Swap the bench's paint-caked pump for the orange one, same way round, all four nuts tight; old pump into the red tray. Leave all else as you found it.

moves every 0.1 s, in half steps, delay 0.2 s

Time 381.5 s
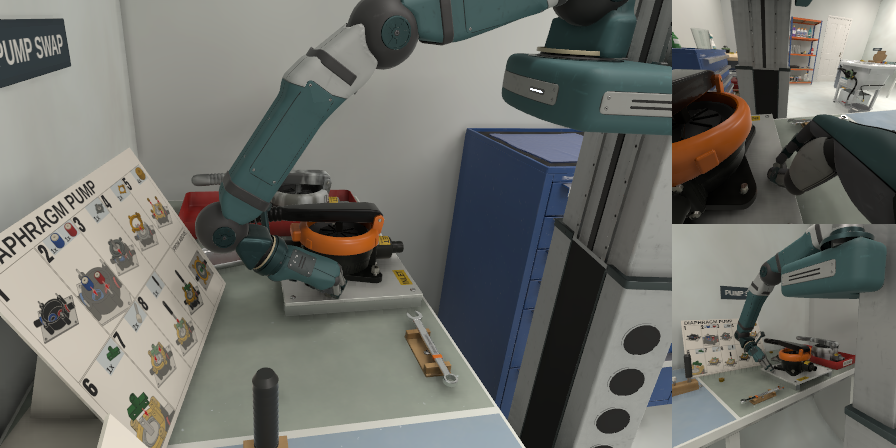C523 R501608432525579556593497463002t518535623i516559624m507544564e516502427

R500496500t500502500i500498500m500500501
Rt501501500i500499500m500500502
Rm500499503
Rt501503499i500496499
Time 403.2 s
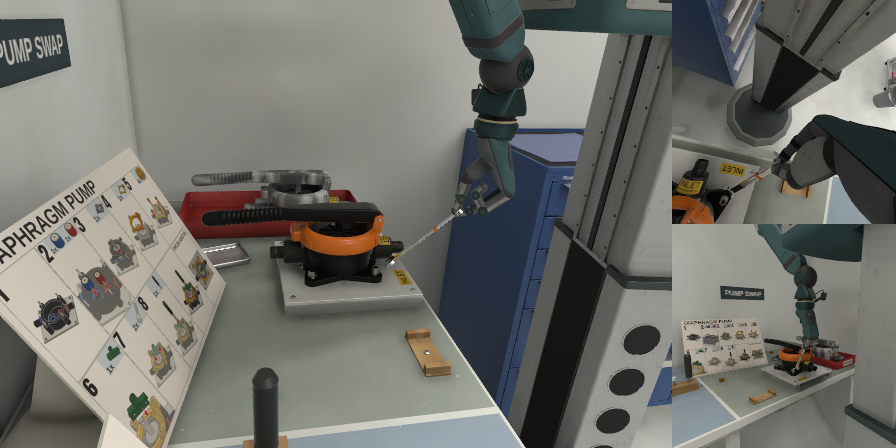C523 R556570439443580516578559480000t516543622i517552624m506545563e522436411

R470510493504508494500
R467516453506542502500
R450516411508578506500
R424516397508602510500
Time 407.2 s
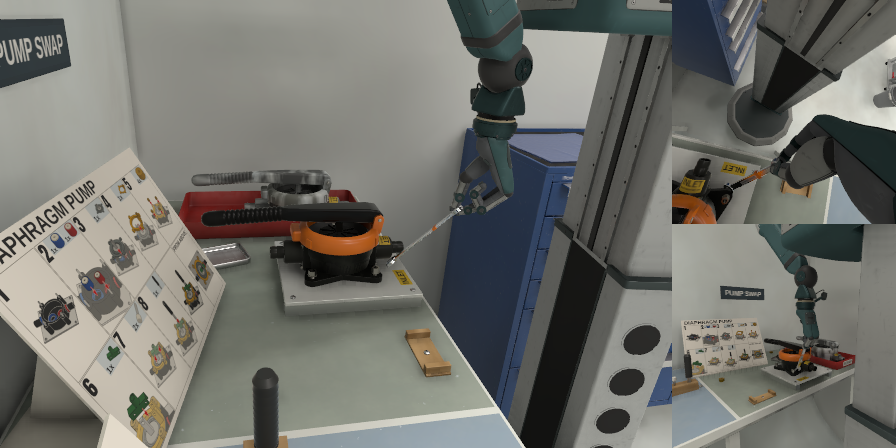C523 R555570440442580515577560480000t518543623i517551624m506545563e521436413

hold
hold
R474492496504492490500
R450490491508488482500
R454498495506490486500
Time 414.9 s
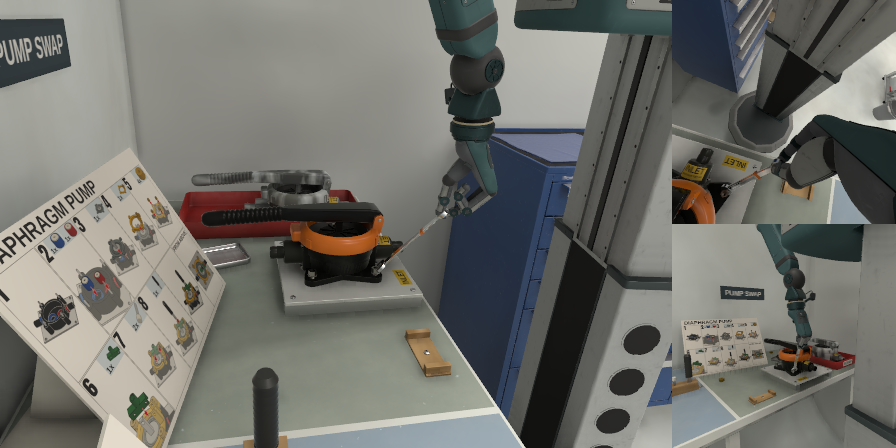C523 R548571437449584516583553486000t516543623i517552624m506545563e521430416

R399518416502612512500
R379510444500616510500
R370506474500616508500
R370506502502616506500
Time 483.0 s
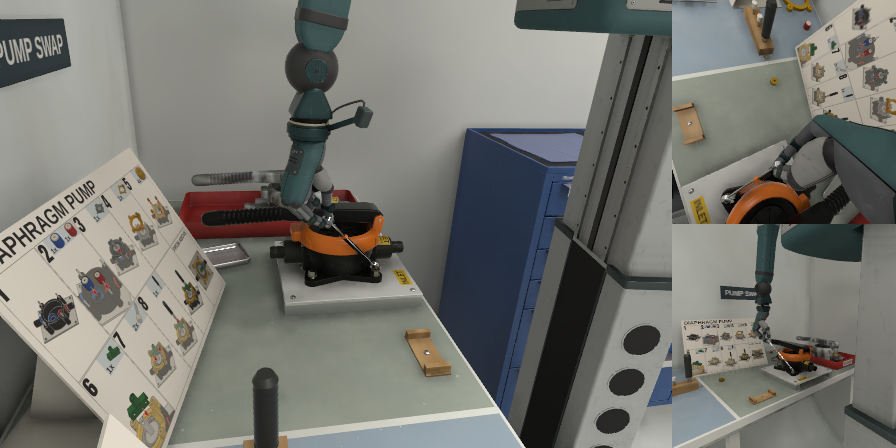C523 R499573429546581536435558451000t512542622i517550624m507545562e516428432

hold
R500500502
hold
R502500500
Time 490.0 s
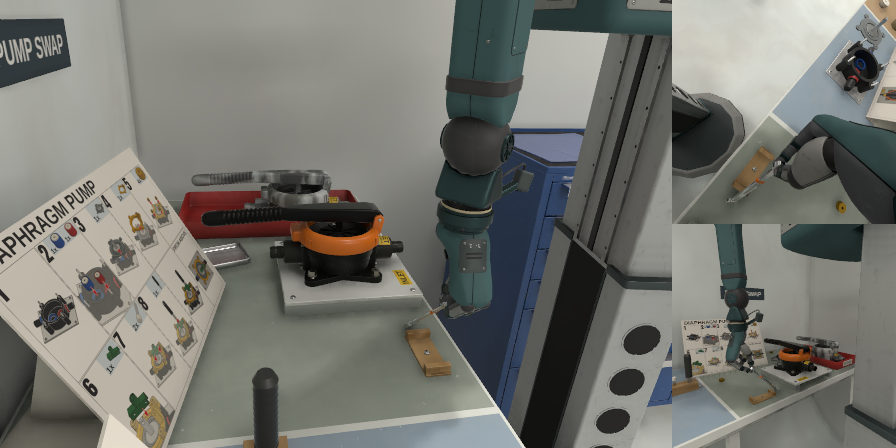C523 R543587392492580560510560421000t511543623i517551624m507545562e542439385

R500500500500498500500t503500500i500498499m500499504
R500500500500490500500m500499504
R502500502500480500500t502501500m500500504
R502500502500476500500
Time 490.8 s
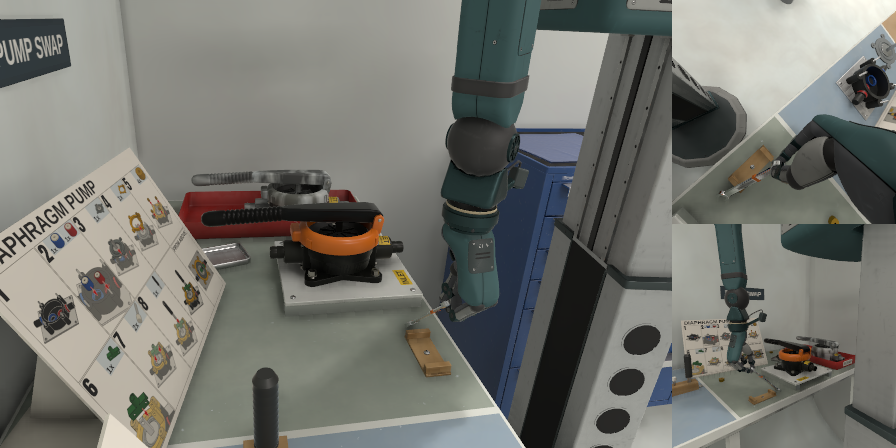C523 R543587392481580557525560424000t514540624i517553625m507544567e543439384

R504500502500476500500
R502500502500484500500
hold
hold
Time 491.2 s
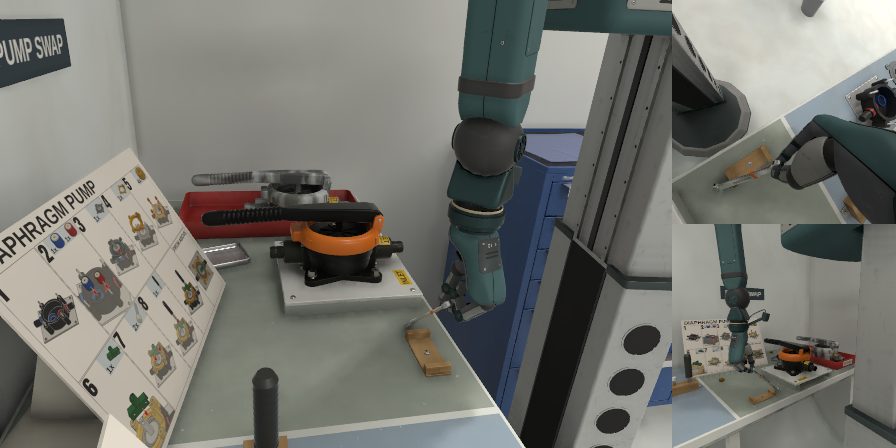C523 R543587392471580553538560430000t514540624i517553625m507544567e544439384

hold
Rt500502499
R500500500500502500500t500503499i501496499
R500500498500510500500
R498500498500518500500
R496500500500524500500
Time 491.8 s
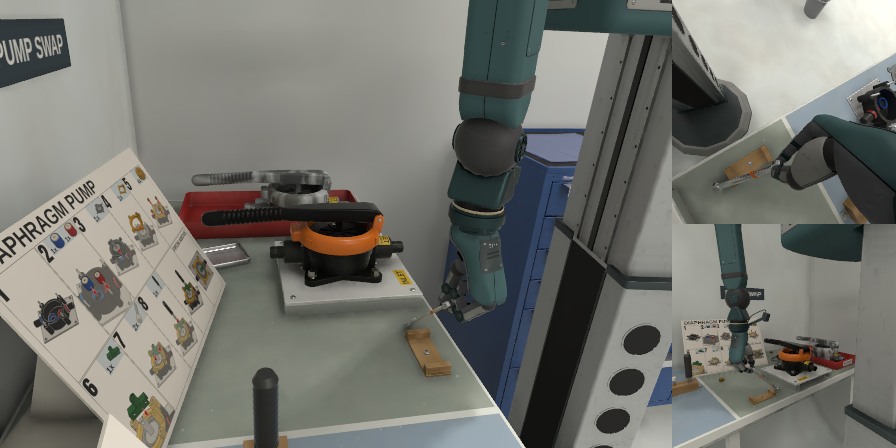C523 R543587392472580553538560430000t514540624i517553625m507544567e544439383

R496500500500524500500
R500500500
hold
hold
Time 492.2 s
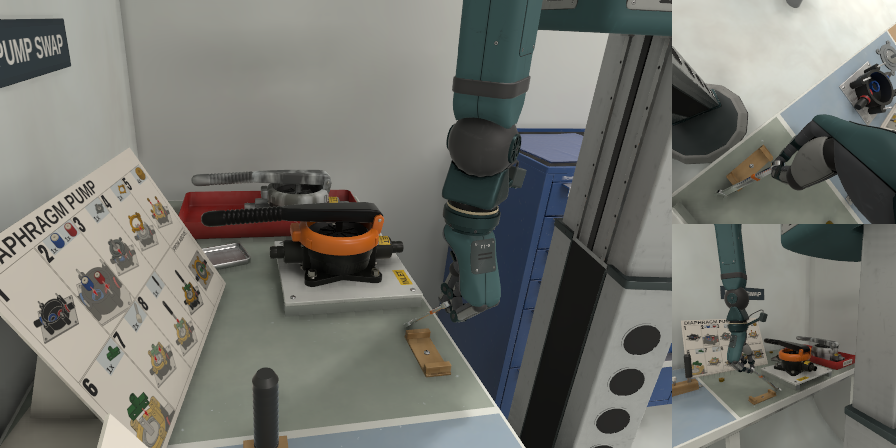C523 R543587392480580557526560425000t513540624i517553625m507544567e543439384

hold
Rt500505499i501493498m500500499
Rm500500498
R498498500500502500500t500506498i501493497m500500497
Ri501493497m500500497
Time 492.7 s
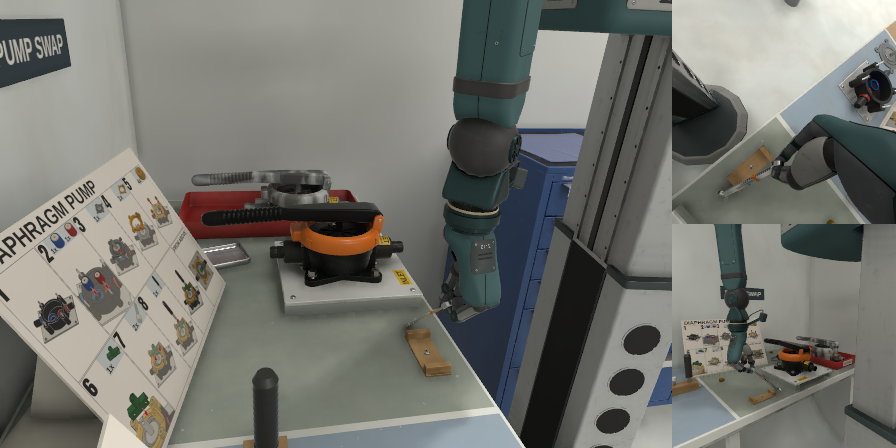C523 R543587392480580557526560425000t513540624i517553625m507544567e543439384

hold
hold
hold
Rt501509497i501490496
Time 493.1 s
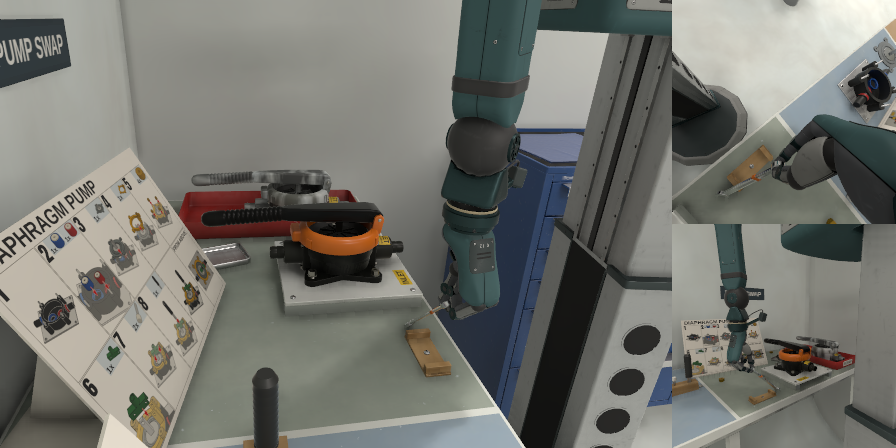C523 R543587392481580557526560424000t512540624i517552625m507544564e543439384

Rt501510497m500501499
hold
Ri502489496
hold
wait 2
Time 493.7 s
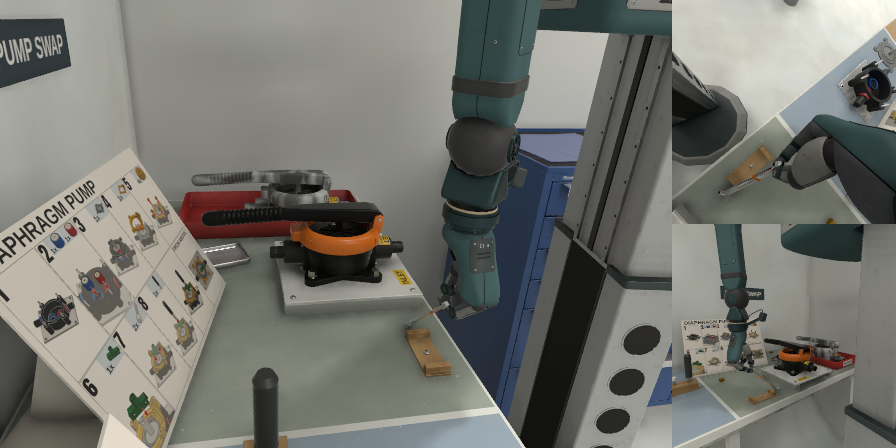C523 R543587392481580557526560424000t512541623i517552625m507545563e543439384

Rt502512496i502487494
Rt502513496
Rt502513495i502486494
hold
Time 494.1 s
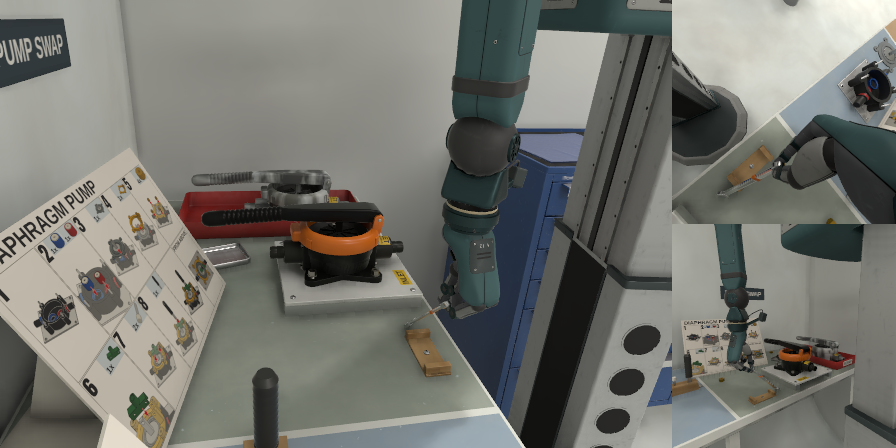C523 R543587392481580557526560424000t512541624i517551625m507545563e543439384

hold
hold
hold
R500476502
R498450502
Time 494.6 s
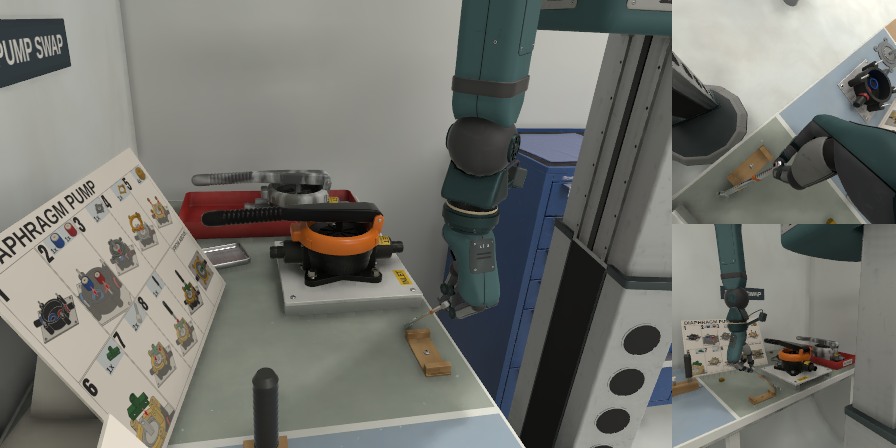C523 R543587392481580557526560424000t511541623i517551624m507545563e543439384

R490424504
R476412508500502500500
R440430517500506500500t503515495i503485493
R406460526500510500500t504518493i504482491
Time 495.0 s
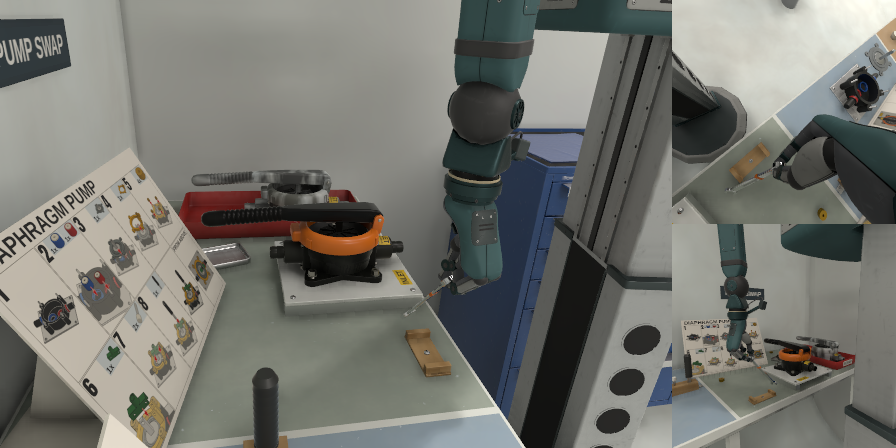C523 R541575392481580557525560424000t511541623i517551624m507545563e544430386

R387482530500512500500t504521491i504479489
R383492530500512500500t505524489i505477487
R383496530500512500500t505527487i505474485
R389498530500510500500t506529485i506472482
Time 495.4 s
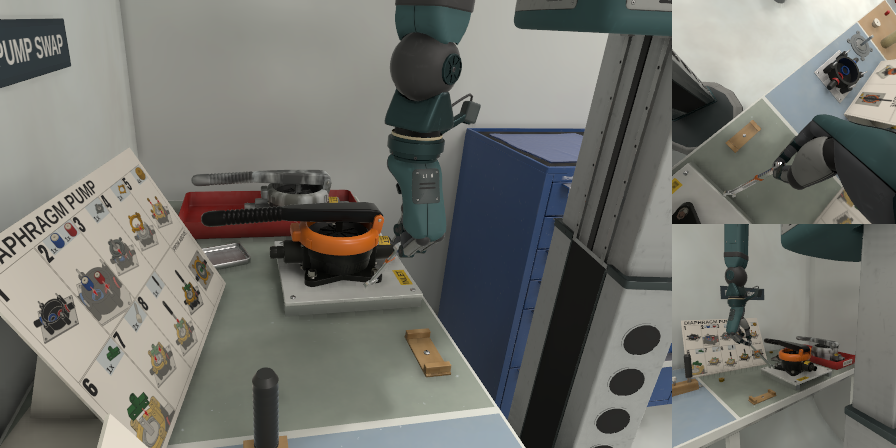C523 R525568397484580558520560423000t511541623i517550624m507545563e536421398

R405506532500508500500
R429518533500508500500t507528486i506472483
R462522529
R490520518
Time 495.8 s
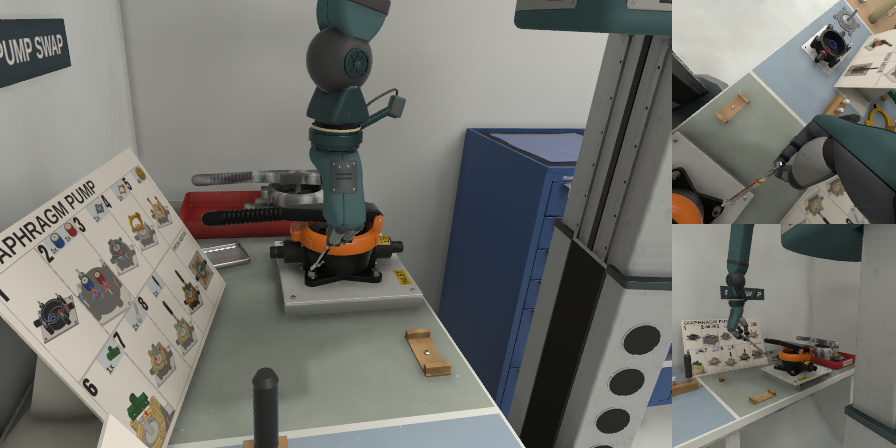C523 R503568403489580559515560421000t510543622i517550624m507545563e526425409

R502512508
hold
hold
hold
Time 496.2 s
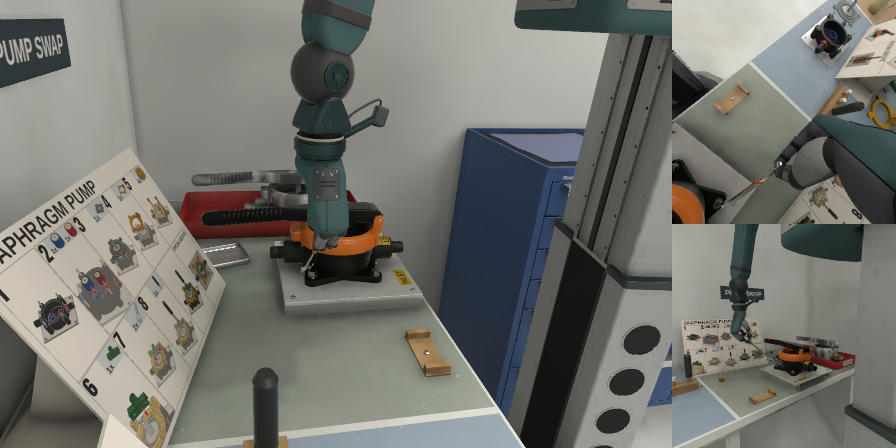C523 R498572407490580559513560421000t510543622i517550624m507545563e523429412

Rt508523489i505475486
Rt507521491i504478488
Rt507519493i504480490
Rt507517493i504481490
Rt507517494i503482491
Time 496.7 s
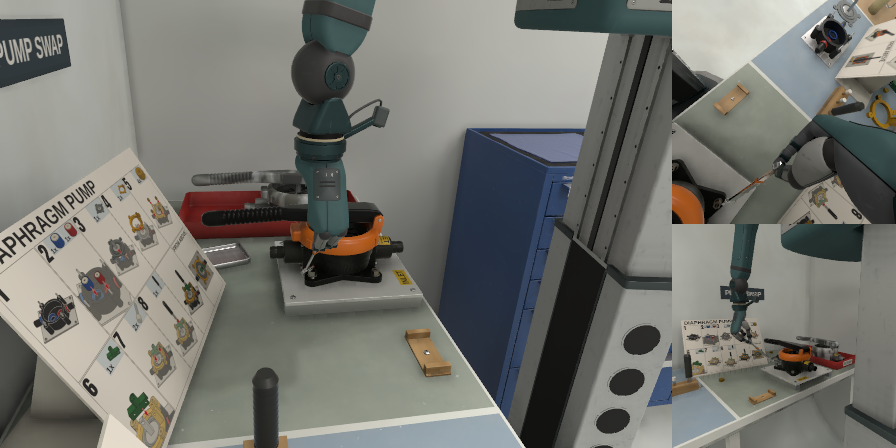C523 R498572407490580559513560421000t510543622i517550624m507545563e523429412

Rt506516494i503483492
hold
Rt506516494
Rt505515495i501485493
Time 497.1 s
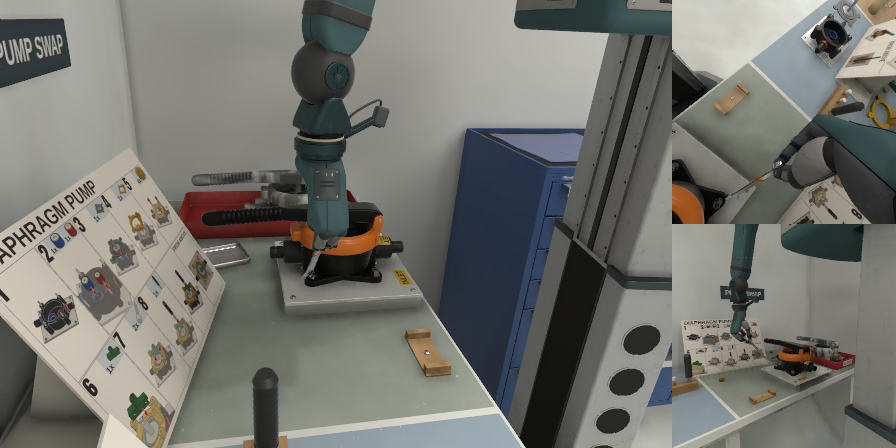C523 R498572407490580559513560421000t511542623i518551624m507545563e523429412

Rt505513495i501486493
Rt504512496i499487494
Rt505510496i495490495
Ri495491496
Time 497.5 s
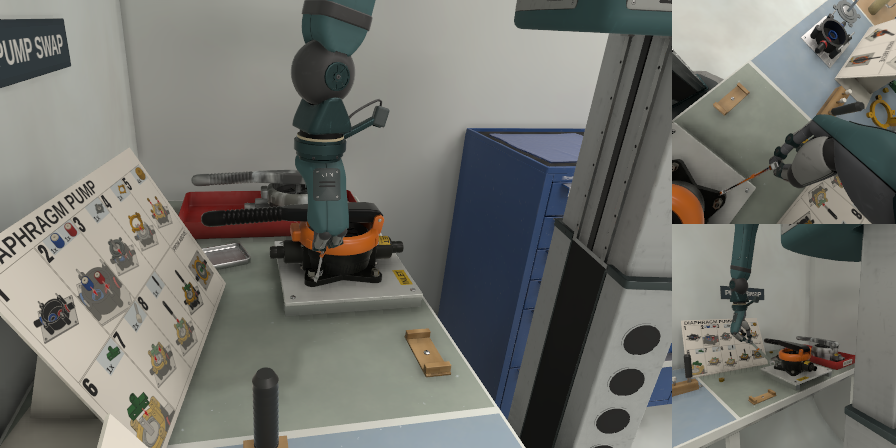C523 R498572407490580559513560421000t511544623i525547623m507545563e523429412

Rt509510497i500489495
hold
hold
Rt510517494i503483492
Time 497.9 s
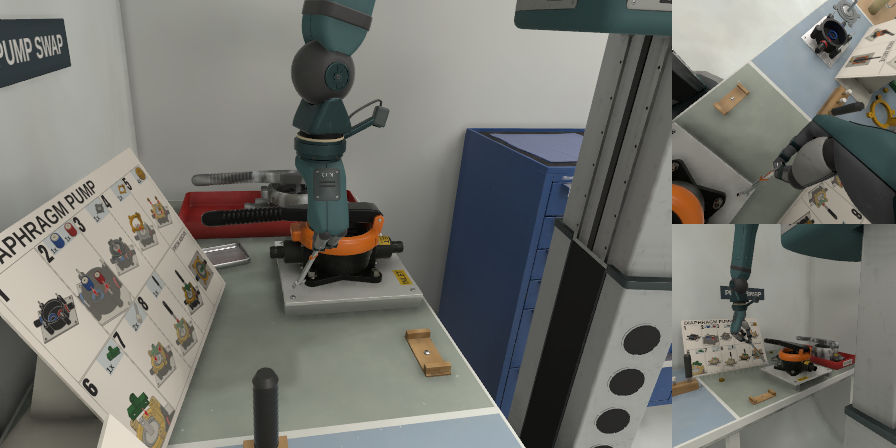C523 R498572407490580559513560421000t509542623i517551624m507545563e523429412

Rt510521491i504480489
Rt510522491i504479489
Ri504480489
hold
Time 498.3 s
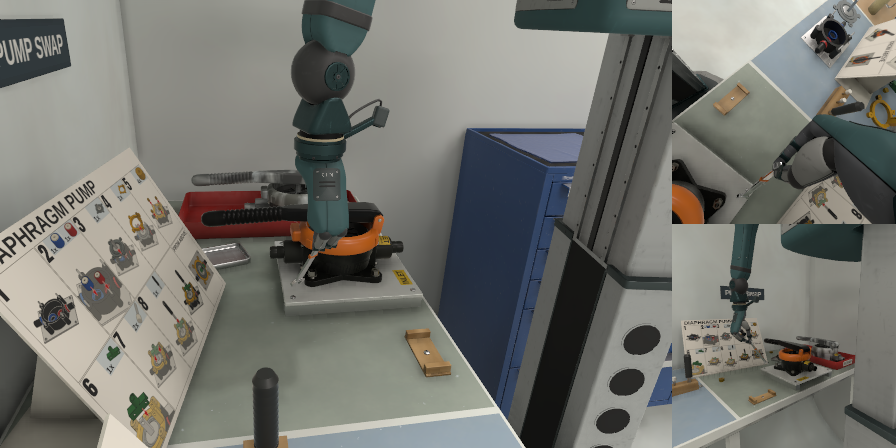C523 R498572407490580559513560421000t510542623i517550624m507545563e523429412

hold
Rt511527487i505473484
Rt511528486i505472483
hold
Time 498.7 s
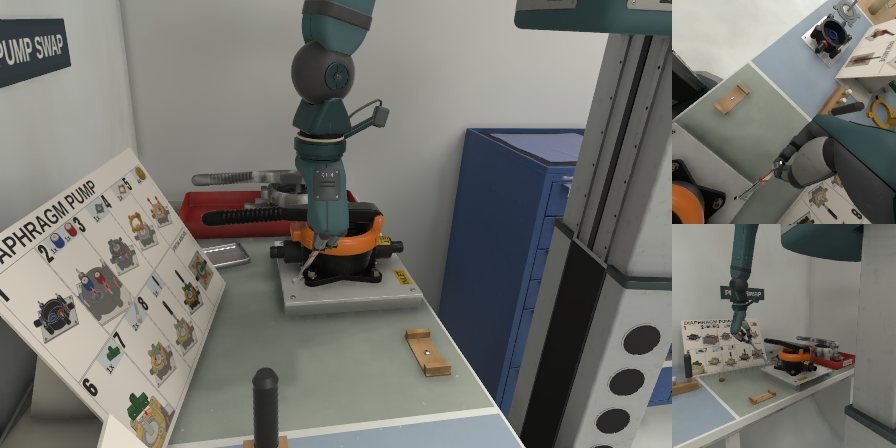C523 R498572407490580559513560421000t510543623i518551624m507545563e523429412

hold
hold
hold
hold
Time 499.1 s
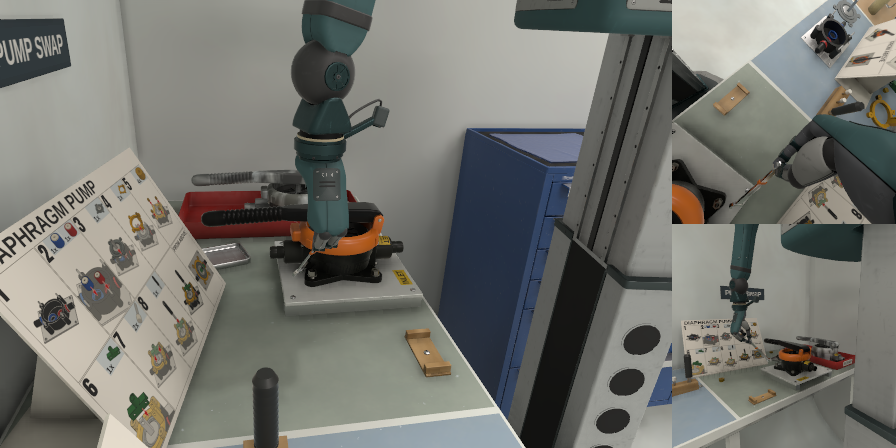C523 R498572407490580559513560421000t510544622i518550624m507545563e523429412

R478500494500534500500
R452498495500568500500
R436498503500584498500t513527486
R432500517500586498500
R417502529500590500500
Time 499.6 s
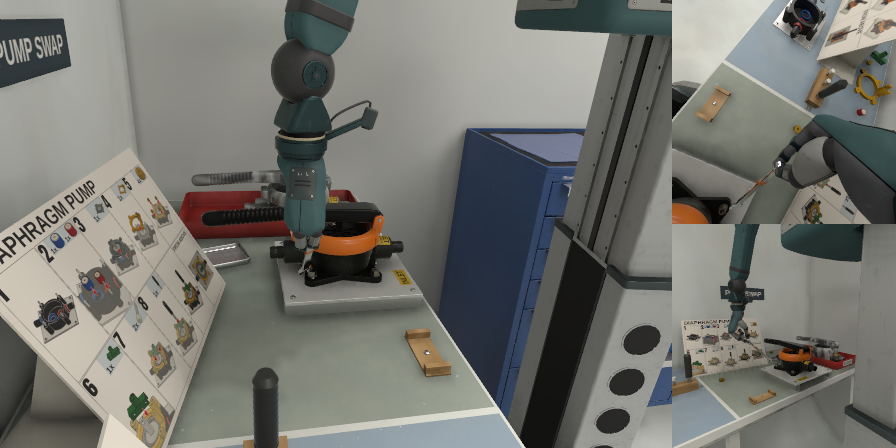C523 R493572406508580559489560421000t510544622i518550624m507545563e521431414

R405502538500588500500
R434500527500556502500
R476500512500522502500
hold
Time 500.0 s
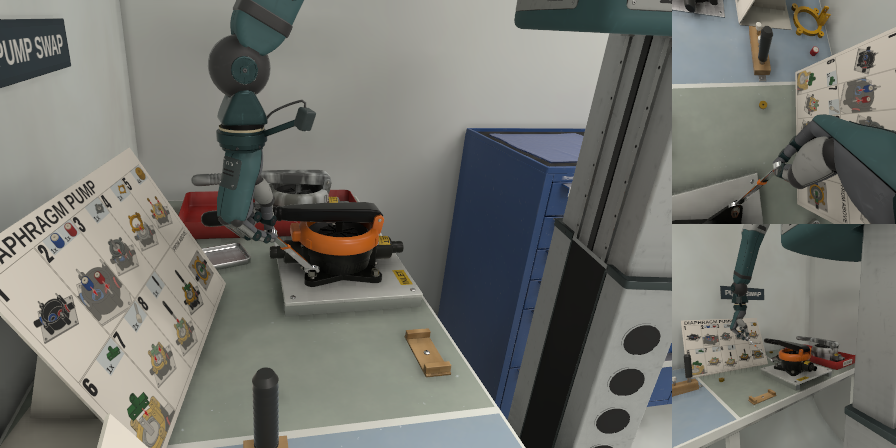C523 R479572411539580546449561439000t510544622i518550624m507545563e516439423

hold
R500500500
hold
Rt514527486i505473484
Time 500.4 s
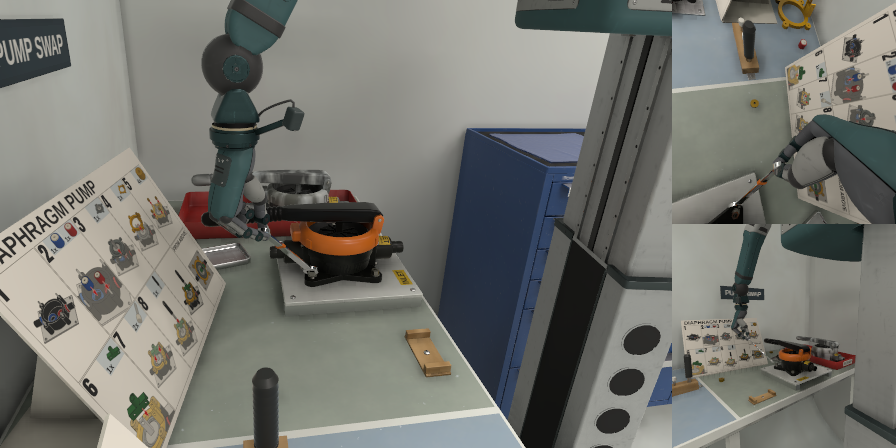C523 R476572412543580542443560444000t510544622i518550624m507545563e515440425

hold
hold
R500498500
hold
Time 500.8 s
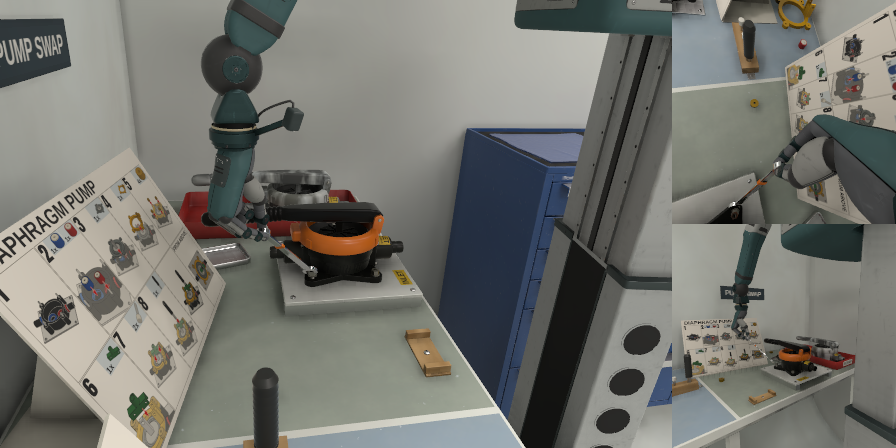C523 R476572412543580542443560444000t510544622i518550624m507545563e515440425

R500496500
hold
hold
Rt515527486
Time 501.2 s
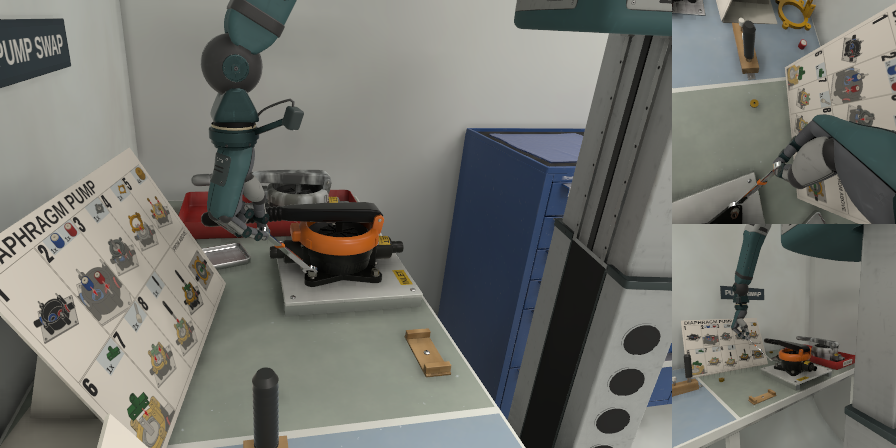C523 R476572412543580542443560444000t510544622i518550624m507545563e515440425

hold
R530500485500474500500
R581498467500430500500
R623500460502400500500
R634500476502396498500
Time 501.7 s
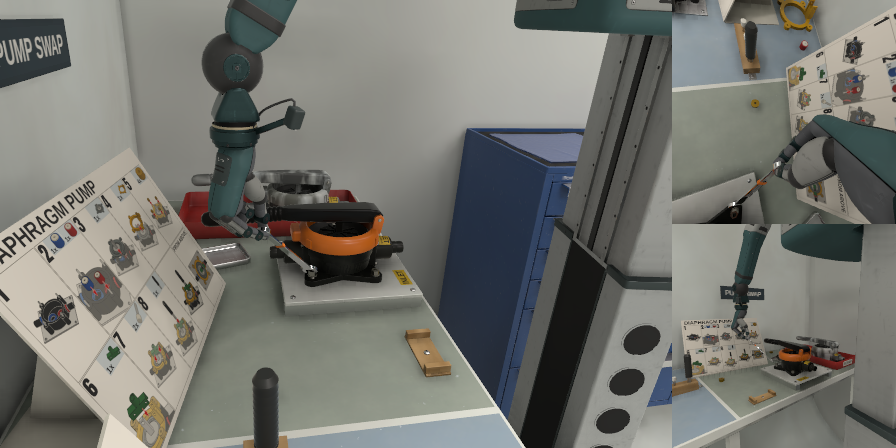C523 R477572412540580545446560440000t510544622i518550624m507545563e516439424

R600504502502422498500
R540510519502460496500
R496514524t516527486
R486518520
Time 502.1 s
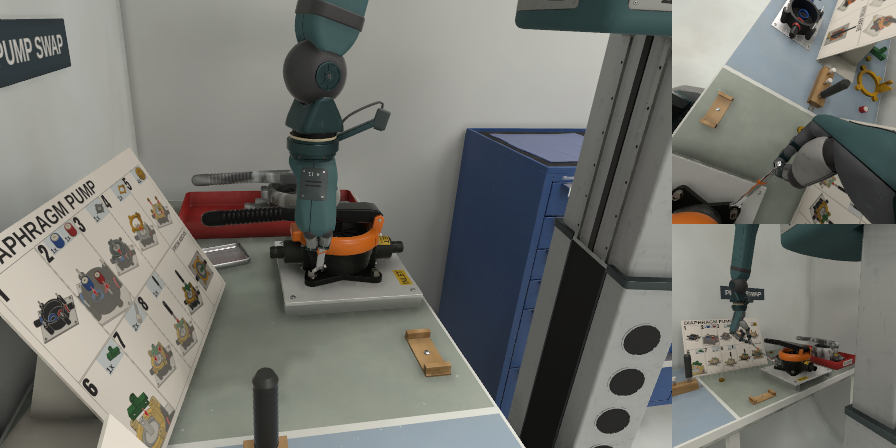C523 R500572407504580560495560420000t510544622i518550624m507545563e522430413

R488514512500506500500
R484506504500514500500
R462502503500532500500
R432502507500556500500
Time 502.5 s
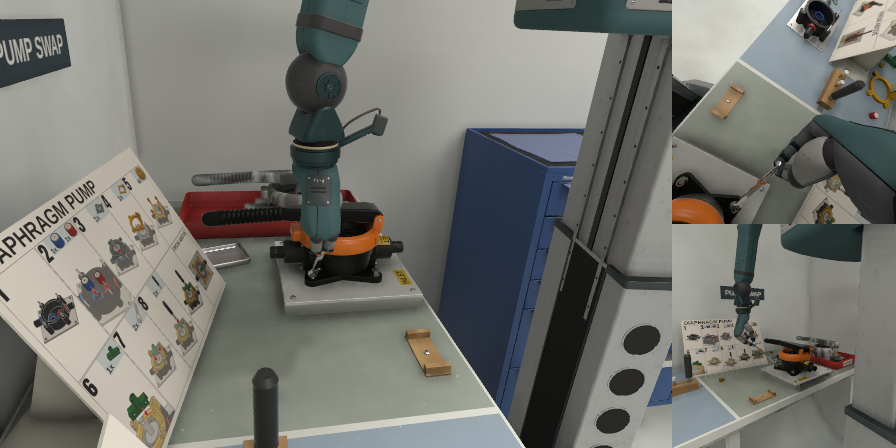C523 R499575411503579561498561421000t510544622i518550624m507545563e520432415

R408502518500576500500
R399502536500592502500
R399502558500600502500
R409500578500602502500
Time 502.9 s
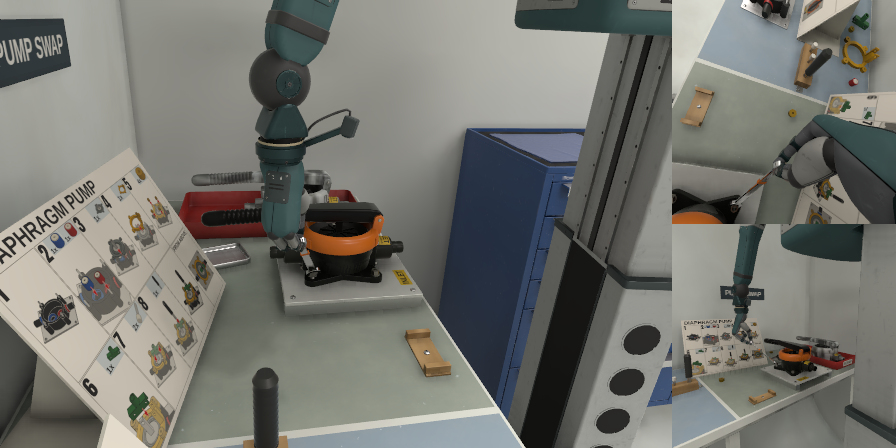C523 R487575412523579556471561426000t511544622i518550624m507545563e517437420

R426500593500600502500
R444502603500600502500
R462504613500602500500
R482504616500602500500
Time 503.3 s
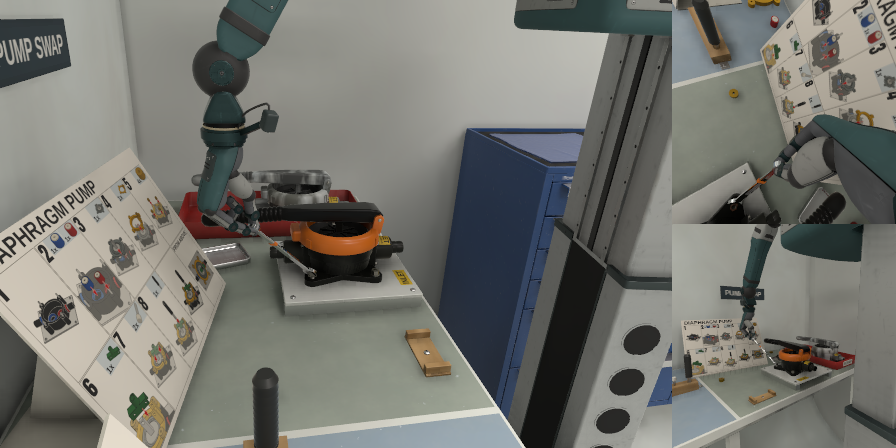C523 R469574424553580527429560464000t511544622i518550624m507545563e512444434

R498502592500578500500
R505500542
R496496504500506498500
R488486490t516527486
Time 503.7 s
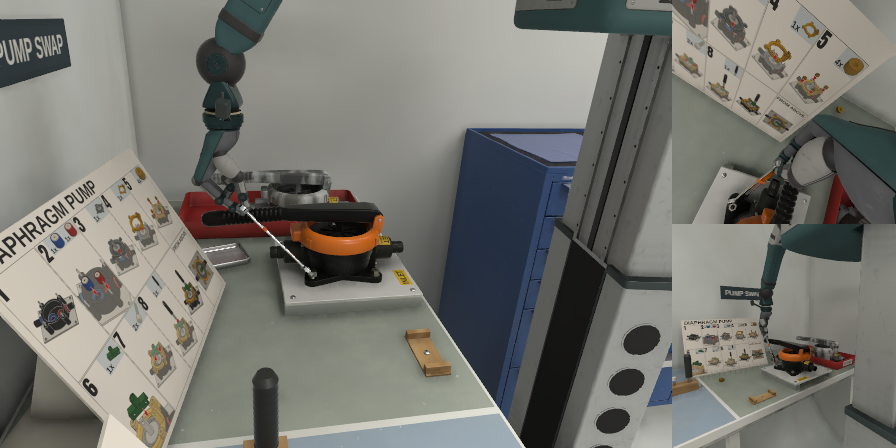C523 R463575444559580488421560515000t511544622i518550624m507545563e510445450

R483480460500472500500
R494484406500430500500
R520494366500398498500
R555500355502386498500
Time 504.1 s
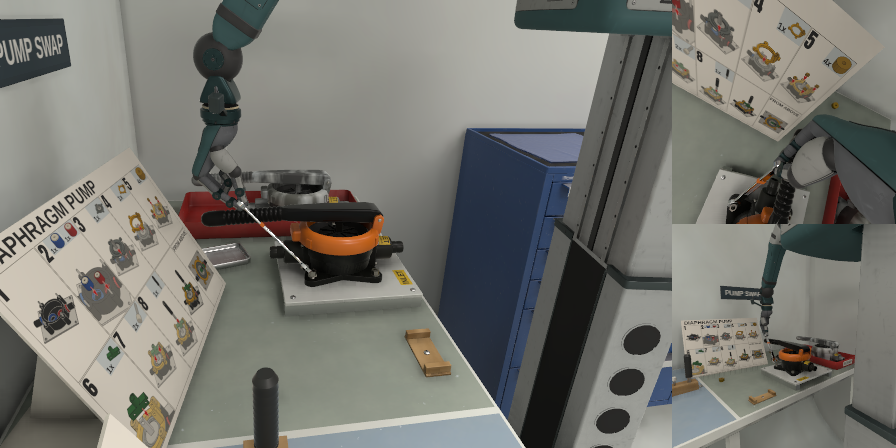C523 R462572442559580491421560512000t511544622i518550624m507545563e510445449

R586500374500384500500
R614500400500384500500
R631500428500386500500
R645500455500386500500
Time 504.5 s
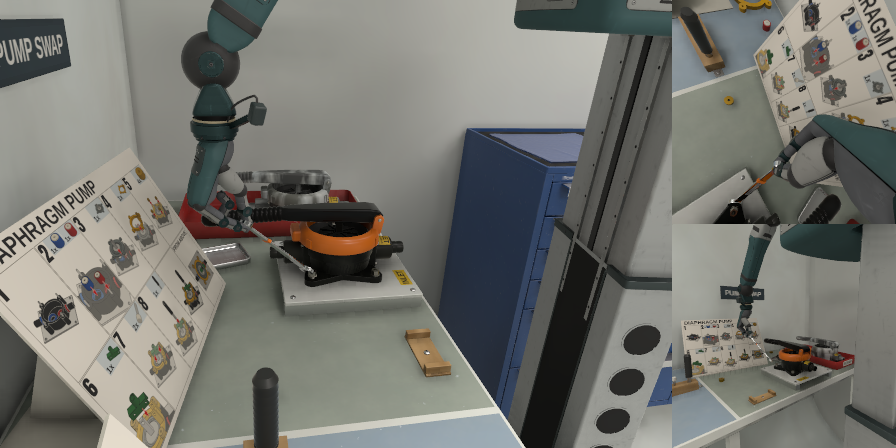C523 R468572419553580530431561461000t512544623i518550624m507545563e513442429

R650500487500386500500
R650500517502386498500
R617500532502410498500
R558500521502454498500
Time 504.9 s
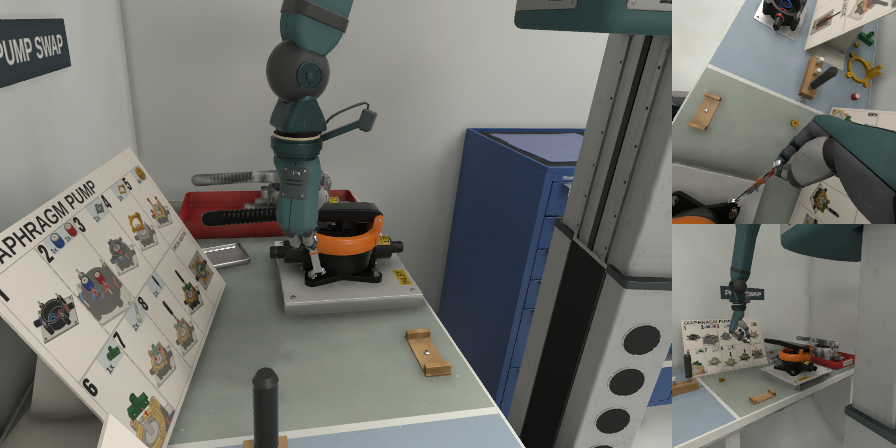C523 R498572407507580560490560421000t512544623i518550624m507545563e522430414

hold
hold
hold
R502498504500500500500
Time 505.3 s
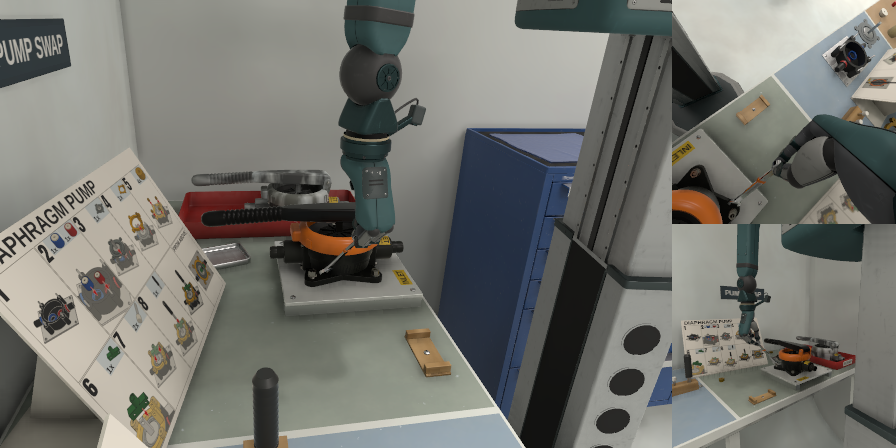C523 R512572411483580558523560423000t513544623i518550624m507545563e525426410

hold
hold
hold
hold
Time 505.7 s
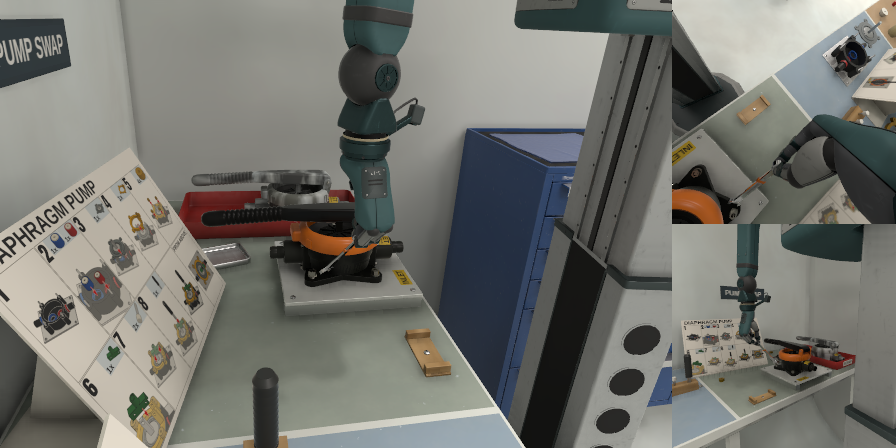C523 R512572411483580558523560424000t513544623i518550624m507545563e525426410

hold
R488502510500496498500
R480508516502490498500
R480514518
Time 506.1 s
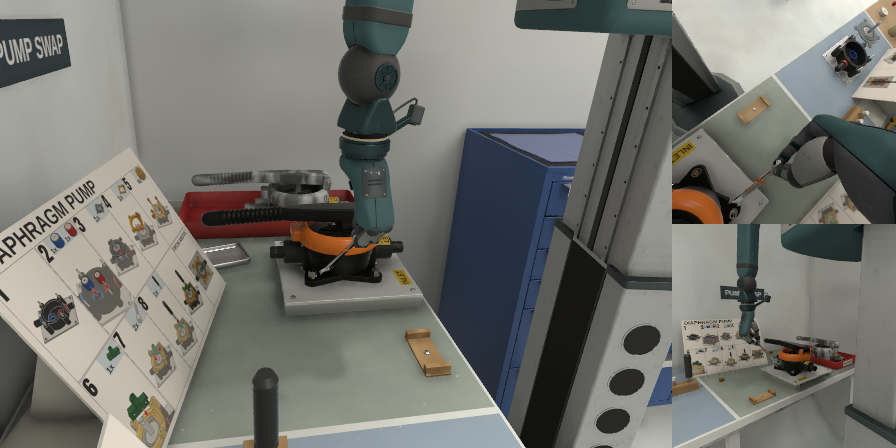C523 R512572411483580558523560424000t513544623i518550624m507545563e525426410

R486516514
R480510502500510500500
R472504492500524500500
R444500485500550502500
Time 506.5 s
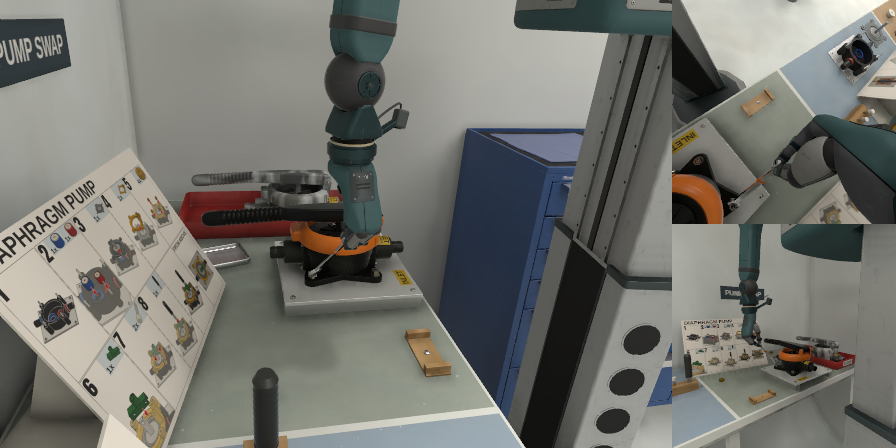C523 R508574415482580558527560425000t513544623i518550624m507545563e522429413

R410500486500578502500
R382500498500600502500
R372502522500610502500
R377500550500614502500
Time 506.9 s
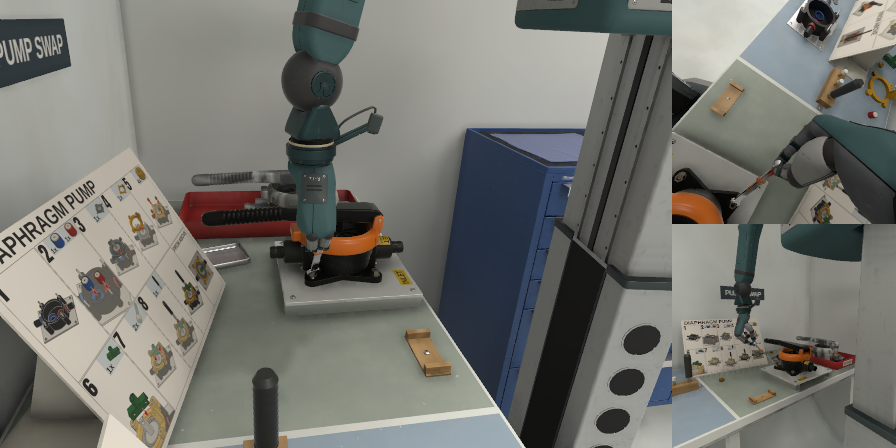C523 R497575412502579561500561420000t513544623i518550624m507545563e520432416

R391500576500616502500t514526486i506472483
R410500598500616502500
R432502613500616502500
R458502625500616502500
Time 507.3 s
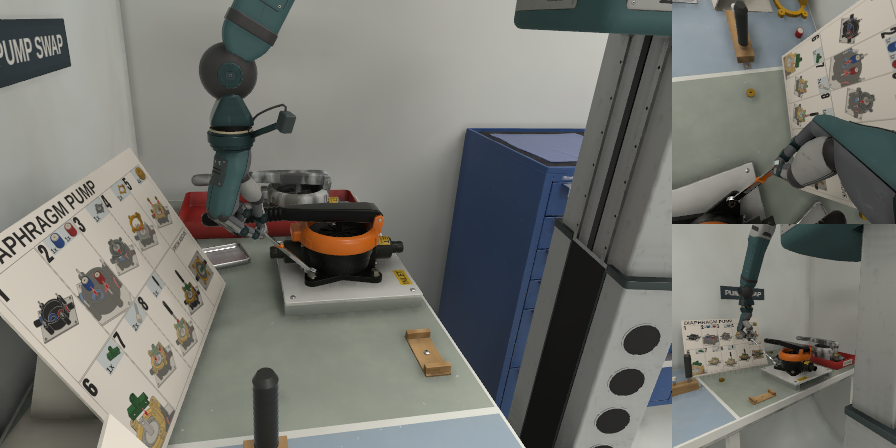C523 R472575422549579536437561452000t513544623i517550624m507545563e513443429

R484502622500608502500
R497502578500566500500
R500496524500520500500
R492488492
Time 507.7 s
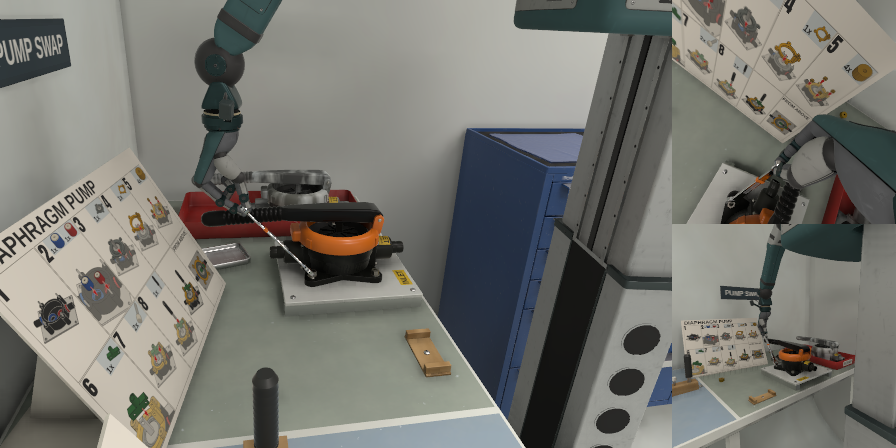C523 R464575444560580491421560511000t513543623i517550624m507545563e510446448

R484480478502488500500
R487480436500452500500
R510488386500410500500
R541496357502388500500
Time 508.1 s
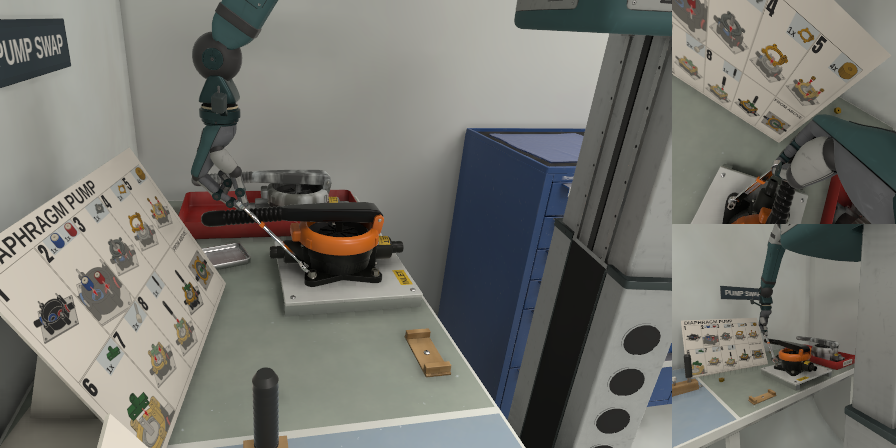C523 R462572442560580494421560509000t514543623i517550624m507545563e510445449

R574500365502386500500t510527486
R602500388502384500500
R621498420500386500500
R635502444502386498500
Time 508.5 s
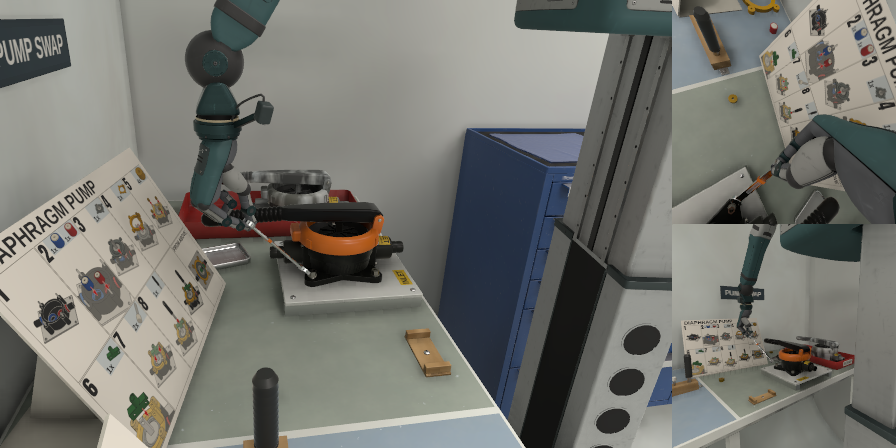C523 R469571419550580533433560457000t515542623i517550624m507545563e513442431

R648502471502384498500
R652502501502384500500
R639498532500394500500
R587498530502432498500t507528486
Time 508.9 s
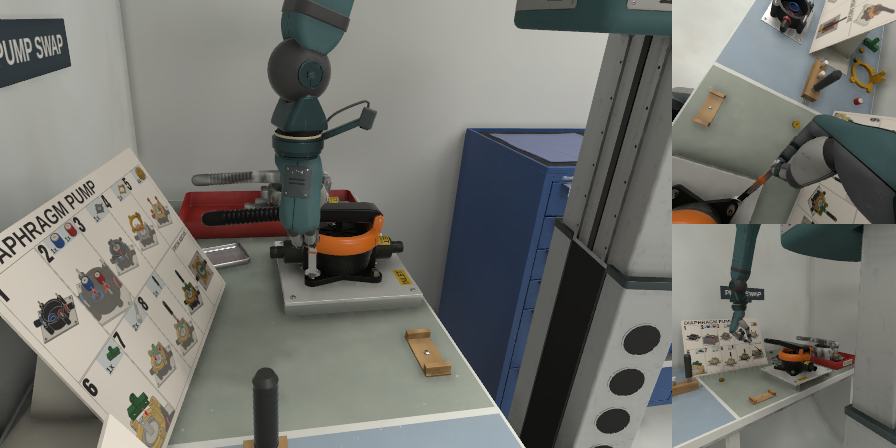C523 R498572408504580560495560420000t516542623i517550624m507545563e521431415

R532498515502472498500
hold
R500502500
hold
